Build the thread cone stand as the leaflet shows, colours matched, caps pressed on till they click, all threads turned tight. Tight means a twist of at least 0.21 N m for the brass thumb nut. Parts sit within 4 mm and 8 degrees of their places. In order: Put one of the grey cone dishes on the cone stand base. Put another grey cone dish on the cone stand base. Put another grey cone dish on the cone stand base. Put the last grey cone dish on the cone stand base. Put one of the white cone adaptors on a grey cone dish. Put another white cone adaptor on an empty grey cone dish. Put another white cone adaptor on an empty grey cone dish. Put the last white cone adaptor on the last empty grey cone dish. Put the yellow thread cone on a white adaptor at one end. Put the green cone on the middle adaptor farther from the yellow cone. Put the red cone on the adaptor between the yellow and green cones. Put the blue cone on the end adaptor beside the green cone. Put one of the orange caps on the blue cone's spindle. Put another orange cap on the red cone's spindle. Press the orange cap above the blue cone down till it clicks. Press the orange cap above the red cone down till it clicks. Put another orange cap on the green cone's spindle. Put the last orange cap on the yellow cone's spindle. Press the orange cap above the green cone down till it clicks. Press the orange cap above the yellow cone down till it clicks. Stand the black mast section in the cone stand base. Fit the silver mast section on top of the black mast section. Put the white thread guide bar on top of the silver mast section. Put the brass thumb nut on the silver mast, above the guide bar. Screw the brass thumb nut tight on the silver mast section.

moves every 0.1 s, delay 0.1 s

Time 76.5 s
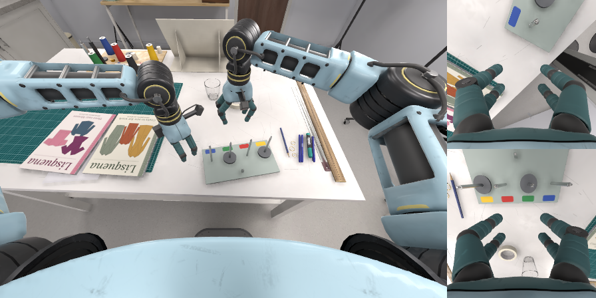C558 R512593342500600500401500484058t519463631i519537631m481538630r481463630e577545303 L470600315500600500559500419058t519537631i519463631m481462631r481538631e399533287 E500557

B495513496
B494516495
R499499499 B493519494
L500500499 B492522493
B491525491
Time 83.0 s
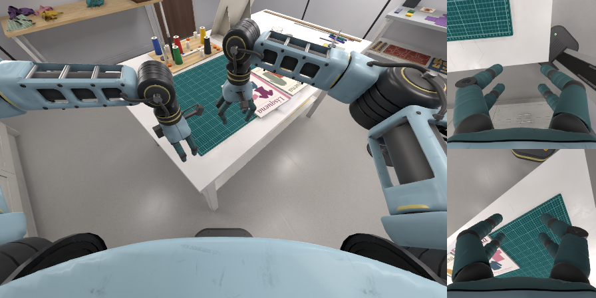C558 R512593343500600500401500484058t519463631i519537631m481538630r481463630e578545303 L470601315500600500559500419058t519537631i519463631m481462631r481538631e400533287 E500557

B498504498
hold
B500502500
B501505498
B501509497
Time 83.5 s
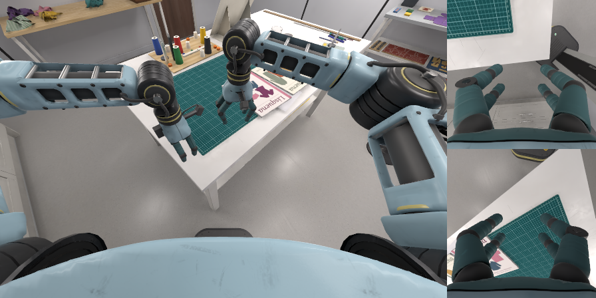C558 R512593343500600500401500484058t519463631i519537631m481538630r481463630e577545303 L470600315500600500559500419058t519537631i519463631m481462631r481538631e399533287 E500557

B502512496
B502515495
B502517493
B502520492
B503523491
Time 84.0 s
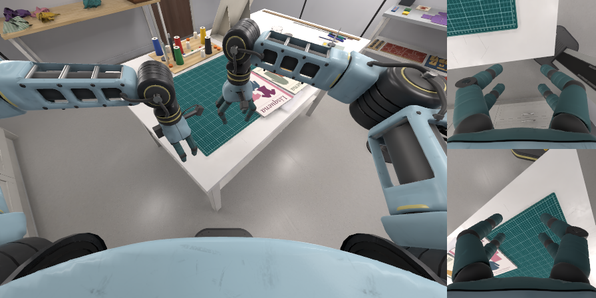C558 R512593342500600500401500484058t519463631i519537631m481538630r481463630e578545303 L470600315500600500559500419058t519537631i519463631m481462631r481538631e400533287 E500557

B503526490
B503529489
B504532488
B505535487
B505537486
